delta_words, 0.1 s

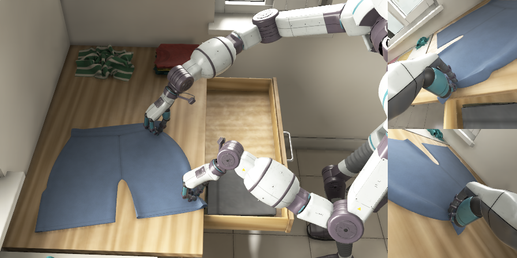R -135 1482 1350, -1 100 0, -88 -1 -47, 0, tips 23 52 151, 31 70 154, 6 70 153. L 19 1482 1025, 0 100 0, 97 0 26, 0, tips 24 -52 151, 33 -69 154, 6 -67 152. Base. Camera 1618, 1 74 67, 100 -1 0

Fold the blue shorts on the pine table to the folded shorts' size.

R right 5 up 4 tipaway 0t502525489i498481492m500493497 L right 4 up 5 tipaway 0 open 1t501475489i496520491m500506497 B500500500
